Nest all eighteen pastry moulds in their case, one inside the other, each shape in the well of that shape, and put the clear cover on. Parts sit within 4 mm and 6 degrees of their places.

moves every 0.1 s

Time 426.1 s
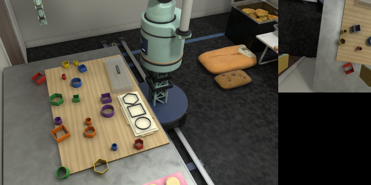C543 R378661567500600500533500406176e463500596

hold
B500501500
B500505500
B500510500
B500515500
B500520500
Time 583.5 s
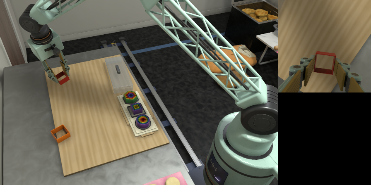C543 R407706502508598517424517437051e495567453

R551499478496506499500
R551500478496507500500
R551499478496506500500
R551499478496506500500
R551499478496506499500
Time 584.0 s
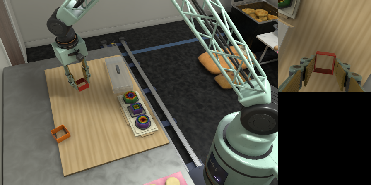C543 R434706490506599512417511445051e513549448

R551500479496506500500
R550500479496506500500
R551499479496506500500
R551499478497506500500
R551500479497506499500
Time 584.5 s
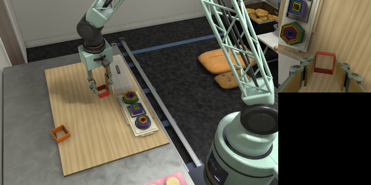C543 R461706477503600507412506454051e531535443

R551500479496506499500
R550500479496506500500
R550500479496505500500
R550500479497505500500
R546501481497505500500
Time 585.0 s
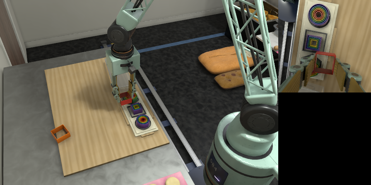C543 R487707465500600503407501463051e548526437

R539502483497505500500
R528504488
R518504493498502498500
R508504497
R503502499
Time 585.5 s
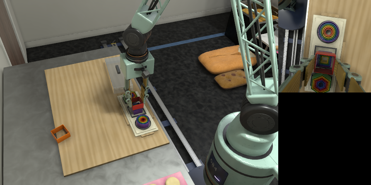C543 R499708460500600500406500467051e555522435

hold
hold
R499502499
R500504498501500500500
R500508499502500501500
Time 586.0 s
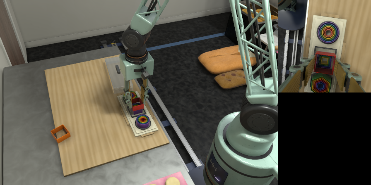C543 R499709460500600500406500467051e554523435

R501512500
R500516500502500501500
R500516500502500501500
R500512500
R500508500
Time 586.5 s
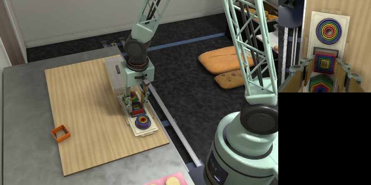C543 R499717460499600504406500467051e548526437

R500504499
hold
hold
R500500500500500500500
hold
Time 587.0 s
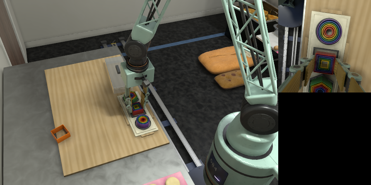C543 R499717460499600505406501467051e547526437

hold
hold
R500500500500500500511
hold
hold
hold
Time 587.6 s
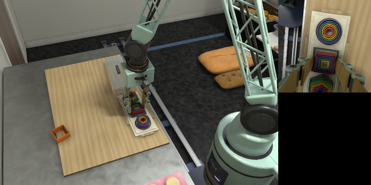C543 R499717460499600505406501467062e547526437

hold
hold
R500497500
R500490500499500500500
R493484497499499500514
R477482491499497500500
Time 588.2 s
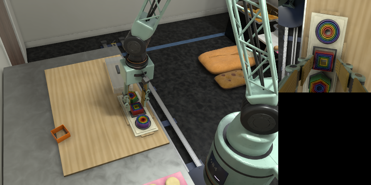C543 R497712459499600504406500466063e550524435

R461486483499495500500
R453492480499494499500
R449497478499494500500
R448500477499494500500
R449500477499494501500
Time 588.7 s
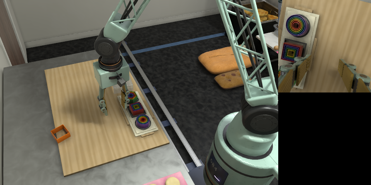C543 R472709449501600503410502456076e540528430

R448501478498494501500
R448501478498494502500
R448501478498494502500
R449501477498494502500
R449501478498494502500
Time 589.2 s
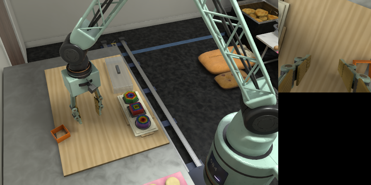C543 R445709438501600502415502447076e524536425

R449502478499493502500
R449502478499494501500
R452502479499495501500
R459503482498495502500
R469504486
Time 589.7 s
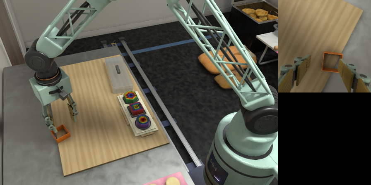C543 R421709429502600501421502439076e509547420

R479506492499498502500
R488505496
hold
R499501500
R500500500
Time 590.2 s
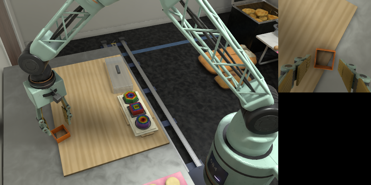C543 R416711427501600500422501438076e505550419

hold
R500502500
R500508500
R500515500
R500520500
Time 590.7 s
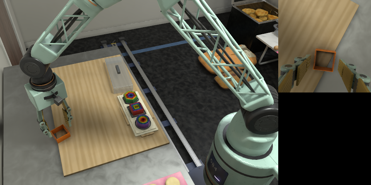C543 R416715427500600500422500438076e504551420

R500521500
R500516500500500501500
R500509500
hold
R500501500
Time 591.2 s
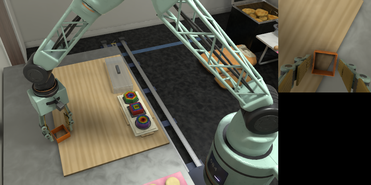C543 R416721427500600500422500438076e501554420

R500500500
R500500500500500500476
hold
hold
hold
hold
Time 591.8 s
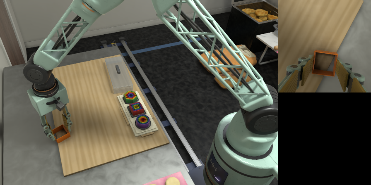C543 R416721427500600500422500438059e501554420

hold
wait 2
R500491500500500500490
R502481501500501500500
R514470506500503500500
R527468512500504500500
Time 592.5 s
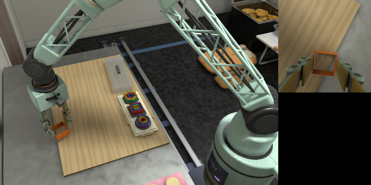C543 R418714428500600500420500439059e506550420

R541474518500505500500
R548486521500506499500
R552496523500506497500
R552498523500506497500
R552500523500506497500
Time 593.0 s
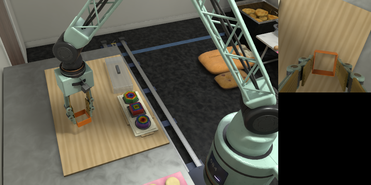C543 R443707438498600500415498448059e525536425

R553500523500506498500
R553500523501506498500
R552500523501506498500
R552501523501505497500
R553501523501505497500
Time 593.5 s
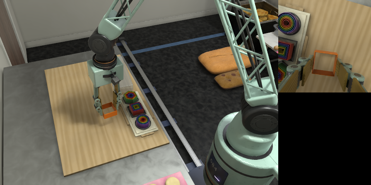C543 R470707449498600500410498457059e541528430

R552501522501506497500
R550501522501506498500
R545502520501505498500
R537503516501504498500
R525505510
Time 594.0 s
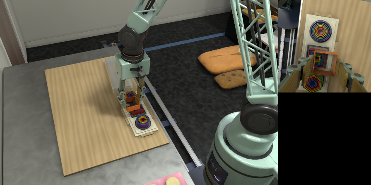C543 R495707458497600499406497466059e554522435

R514505506501501497500
R506504503
hold
hold
hold
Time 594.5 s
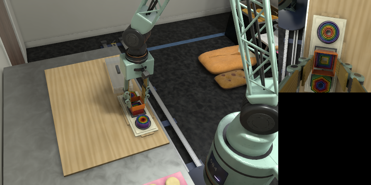C543 R499709460500600500406500467059e554523436

R500503500
R500506500
R500511500
R500514499
R500515500
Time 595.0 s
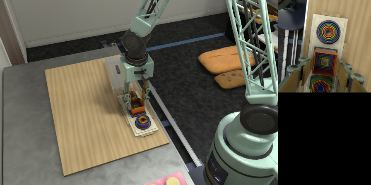C543 R499713460500600500406500467059e550525437

R501513500
R500510500
R500507500
hold
R500501500
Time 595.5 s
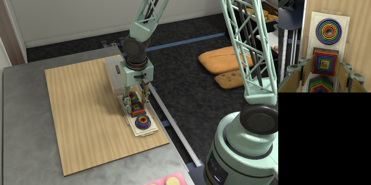C543 R499717460500600500406500467059e546527439

hold
hold
R500500500
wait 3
R500500500500500500511
hold
hold
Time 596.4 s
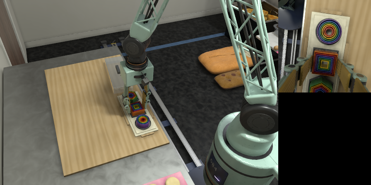C543 R499717460500600500406500467070e546527439

hold
R500497500
R500490500
R499480504500501500462
R495469513
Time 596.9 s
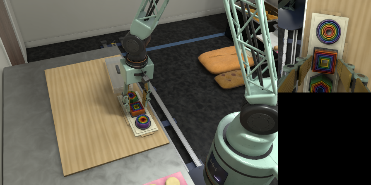C543 R499715460500600500406500467070e550525437

R490466526500502500500
R484474538
R481487547500502499500
R479496552500503499500
R480499552501503500500
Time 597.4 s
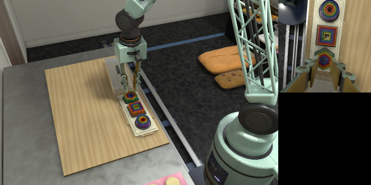C543 R492702477500600499405500470032e554524444

R480500552502502500500
R480501552502502500500
R479501553502503500500
R479502553
R480502551502502501500
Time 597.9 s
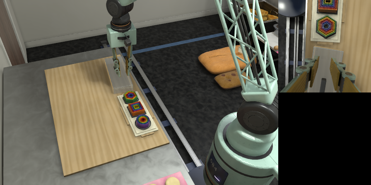C543 R482702507501600498403500474032e547532460

R481503549502502501500
R484503542503502501500
R487504532503502501500
R492505521
R496505512
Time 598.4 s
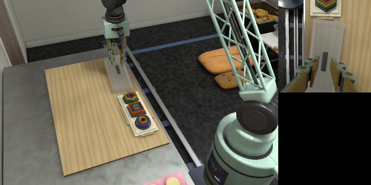C543 R475703527500600499403500478032e541539471

R498503504
hold
R500501500501500500500
hold
hold
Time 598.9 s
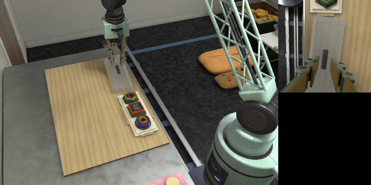C543 R475704528500600500403500477032e541539471

R500506500
R500512499500499500500
R500519499
R500521499500499500500
R500518500
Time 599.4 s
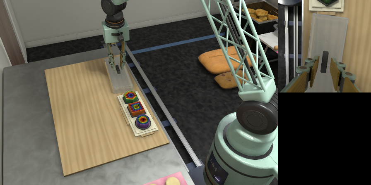C543 R475711527500600500403500476032e538542473

R500511500
R500504500
R500502500
hold
R500501500500500500476
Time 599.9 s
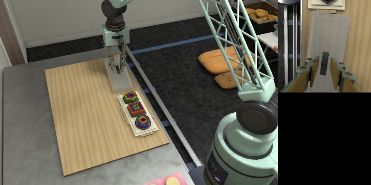C543 R475714527500600500403500476032e537543475

hold
hold
hold
hold
hold
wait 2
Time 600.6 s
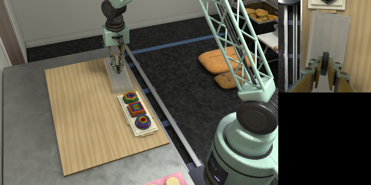C543 R475714527500600500403500476015e536544475

R500491500
R500481499
R502466495
R505459487500499500500
R512468471500498500500
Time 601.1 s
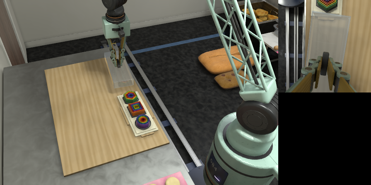C543 R476700524499600501403500475015e543537469

R517486456
R520498449500498499500
R521499447499498499500
R521499447498497499500
R521500447
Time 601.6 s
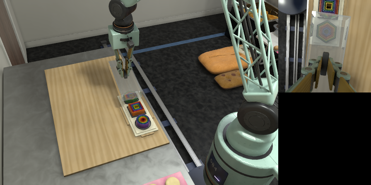C543 R486698497499600503404500471015e552527452

R521499447497498499500
R521500447497498499500
R521500447497498499500
R520502449498498499500
R518503455498498499500
